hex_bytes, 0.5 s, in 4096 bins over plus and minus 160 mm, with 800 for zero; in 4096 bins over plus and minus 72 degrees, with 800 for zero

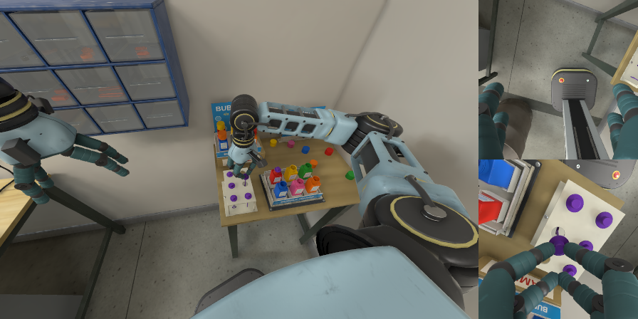R 11 433 325, -1 100 0, -78 0 -62, 8, tips 19 -11 131, 19 13 131, -19 6 130, -19 -6 130. L -305 261 180, 0 100 0, 89 0 46, 112, tips 19 66 131, 19 -66 131, -19 -66 131, -19 66 131. Base. Camera 577, 0 76 65, 100 0 0

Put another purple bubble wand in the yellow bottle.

8E75734FD800800800FFF800800800800800800800800800800800800800800800800800800000800800800800800800800800800800800800800800800
